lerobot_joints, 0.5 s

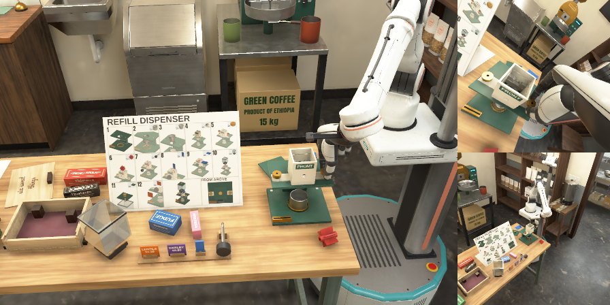R joints -57 26 92 -57 114 113, 399 345 153, 1 1 -100, 0 -100 -1, 10, tips 21 44 177, 22 88 179, 9 62 97, -14 57 87, -30 57 78. Torso joints 531. Base. Camera 705 1273 940, -2 -80 -61, -100 5 -3
{"j1.pos": -56.5, "j2.pos": 25.7, "j3.pos": 92.3, "j4.pos": -57.4, "j5.pos": 114.2, "j6.pos": 113.2, "grip.pos": 7, "thumb_x.pos": 20.9, "thumb_y.pos": 44.0, "thumb_z.pos": 177.0, "index_x.pos": 21.8, "index_y.pos": 87.7, "index_z.pos": 178.5, "middle_x.pos": 8.9, "middle_y.pos": 61.8, "middle_z.pos": 97.4, "ring_x.pos": -13.7, "ring_y.pos": 57.4, "ring_z.pos": 86.6, "little_x.pos": -30.2, "little_y.pos": 56.9, "little_z.pos": 78.1, "t1.pos": 531.2, "forward.pos": 0.0, "left.pos": 0.0, "turn_left.pos": 0.0}

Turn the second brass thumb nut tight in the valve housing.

{"j1.pos": -56.5, "j2.pos": 25.7, "j3.pos": 92.3, "j4.pos": -57.4, "j5.pos": 114.2, "j6.pos": 113.3, "grip.pos": 12, "thumb_x.pos": 15.1, "thumb_y.pos": 40.2, "thumb_z.pos": 176.7, "index_x.pos": 28.1, "index_y.pos": 91.3, "index_z.pos": 178.3, "middle_x.pos": 9.1, "middle_y.pos": 62.1, "middle_z.pos": 101.6, "ring_x.pos": -13.5, "ring_y.pos": 57.8, "ring_z.pos": 91.4, "little_x.pos": -30.4, "little_y.pos": 56.3, "little_z.pos": 80.6, "t1.pos": 531.2, "forward.pos": -0.2, "left.pos": 0.1, "turn_left.pos": 0.0}
